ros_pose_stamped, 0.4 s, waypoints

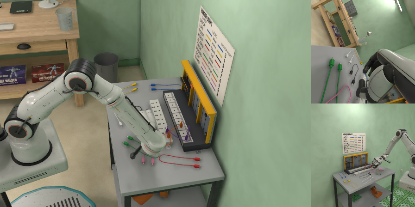R 586 -31 873, 45 45 -77, -19 89 41, 11, tips 24 43 155, 25 90 157, 9 62 105, -14 57 94, -30 55 85. Base. Camera 66 -1074 2033, 37 66 -65, 89 -45 4
pose: {position: {x: 0.5861, y: -0.0312, z: 0.8731}, orientation: {x: -0.042, y: 0.940, z: 0.228, w: 0.251}}
gripper: {position: 0.0113}
thumb: {thumb_x: 0.0240, thumb_y: 0.0435, thumb_z: 0.1550}
index: {index_x: 0.0246, index_y: 0.0900, index_z: 0.1568}
middle: {middle_x: 0.0091, middle_y: 0.0621, middle_z: 0.1051}
ring: {ring_x: -0.0139, ring_y: 0.0575, ring_z: 0.0939}
little: {little_x: -0.0300, little_y: 0.0550, little_z: 0.0851}
base: {forward: 0.0000, left: 0.0000, turn_left: 0.000}

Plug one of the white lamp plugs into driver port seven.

pose: {position: {x: 0.5670, y: 0.0136, z: 0.8650}, orientation: {x: -0.226, y: 0.944, z: 0.196, w: 0.139}}
gripper: {position: 0.0110}
thumb: {thumb_x: 0.0241, thumb_y: 0.0435, thumb_z: 0.1550}
index: {index_x: 0.0245, index_y: 0.0898, index_z: 0.1568}
middle: {middle_x: 0.0091, middle_y: 0.0622, middle_z: 0.1054}
ring: {ring_x: -0.0140, ring_y: 0.0576, ring_z: 0.0940}
little: {little_x: -0.0295, little_y: 0.0550, little_z: 0.0852}
base: {forward: -0.0001, left: 0.0001, turn_left: 0.000}
